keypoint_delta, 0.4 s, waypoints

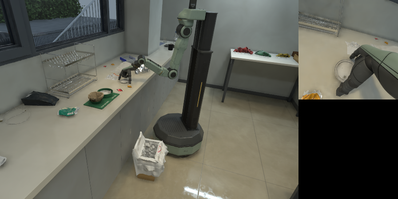R -206 707 1715, -20 94 -27, -81 0 58, 82, tips 20 -13 147, 20 125 148, 8 52 90, -14 49 79. Base. Camera 1534, 2 47 88, 100 -4 0

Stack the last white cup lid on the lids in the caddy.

R500500500485501511517501489t500514502i500485502m500500500r500500499 B500500500
